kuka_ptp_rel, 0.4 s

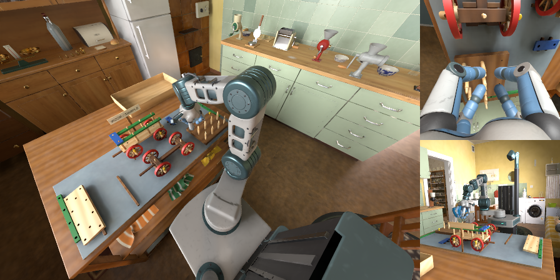R joints 65 -76 -1 120 20 49 32, 483 -172 945, 22 -19 -96, 75 -60 29, 31, tips 0 -25 157, 24 0 157, 0 25 157, -25 0 157. Torso joints 525. Base. Camera -3 114 1490, 47 -40 -79, -65 -76 0

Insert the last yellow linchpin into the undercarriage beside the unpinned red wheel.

PTP_REL {A1 3.10, A2 13.11, A3 14.38, A4 -17.36, A5 -3.44, A6 3.17, A7 -14.38}
